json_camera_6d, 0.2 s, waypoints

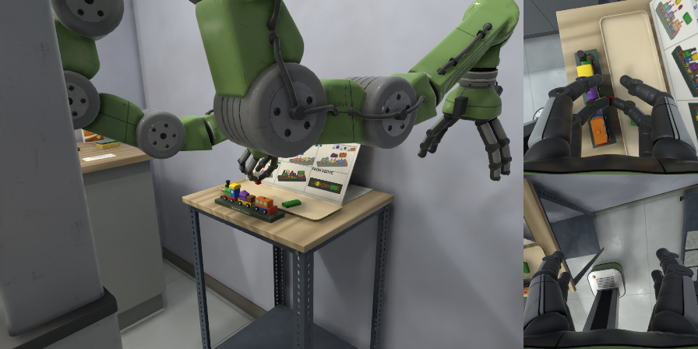R 405 -30 711, 7 90 43, 56 32 -76, 126, tips 18 -74 147, 18 74 147, -18 74 147, -18 -74 147. L -19 -3 1033, -24 69 68, 85 -19 50, 24, tips 18 20 147, 18 -20 147, -18 -9 143, -18 10 143. Base. Camera 389, -4 -96 -28
{"right": {"position": [0.405, -0.030, 0.711], "rotation": [0.825, -0.291, 0.484, 0.561, 0.324, -0.762], "gripper": 0.126, "thumb": [0.018, -0.074, 0.147], "index": [0.018, 0.074, 0.147], "middle": [-0.018, 0.074, 0.147], "ring": [-0.018, -0.074, 0.147]}, "left": {"position": [-0.019, -0.003, 1.033], "rotation": [-0.475, -0.694, 0.541, 0.846, -0.190, 0.498], "gripper": 0.024, "thumb": [0.018, 0.020, 0.147], "index": [0.018, -0.020, 0.147], "middle": [-0.018, -0.009, 0.143], "ring": [-0.018, 0.010, 0.143]}, "base": [0.000, 0.000, 0.000]}

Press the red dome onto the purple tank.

{"right": {"position": [0.405, -0.030, 0.710], "rotation": [0.825, -0.292, 0.483, 0.561, 0.324, -0.762], "gripper": 0.126, "thumb": [0.018, -0.074, 0.147], "index": [0.018, 0.074, 0.147], "middle": [-0.018, 0.074, 0.147], "ring": [-0.018, -0.074, 0.147]}, "left": {"position": [-0.052, 0.002, 1.026], "rotation": [-0.582, -0.676, 0.452, 0.741, -0.213, 0.636], "gripper": 0.023, "thumb": [0.018, 0.020, 0.147], "index": [0.018, -0.020, 0.146], "middle": [-0.018, 0.006, 0.135], "ring": [-0.018, -0.005, 0.135]}, "base": [0.000, 0.000, 0.000]}
